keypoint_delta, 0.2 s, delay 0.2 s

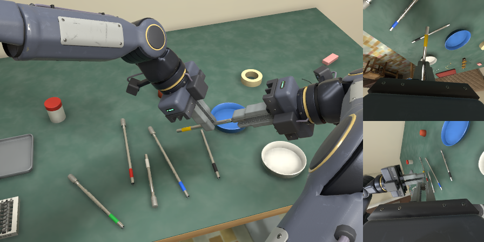R 107 483 495, -78 53 32, 53 84 -11, 11. L 45 517 520, 54 84 -4, 29 -15 95, 7. Camera 655, -1 70 71, 100 2 0

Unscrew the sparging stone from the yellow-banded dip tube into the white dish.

R501499499504518484494482520 L500500500499501493503499506
